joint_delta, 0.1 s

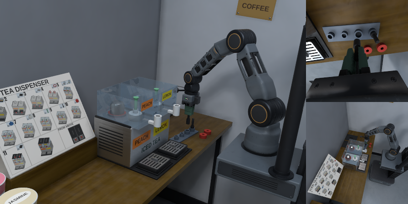R joints 20 27 110 0 42 -20, 469 -145 133, 1 0 -100, 0 -100 0, 11. Torso joints 468. Base. Camera -188 1323 733, 49 -81 -33, -85 -53 6

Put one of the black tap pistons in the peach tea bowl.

R473412522500568527490 B500500500
